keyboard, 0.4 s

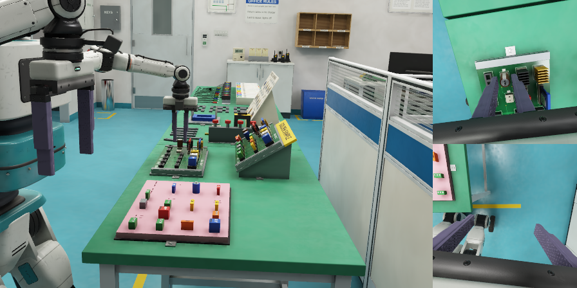R -250 219 774, 0 100 0, -19 0 -98, 128. L -130 418 1782, 0 100 0, 100 0 -4, 28. Base. Camera 1280, 1 24 97, 100 -3 0

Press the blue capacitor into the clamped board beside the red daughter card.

L> d4 r32 s25
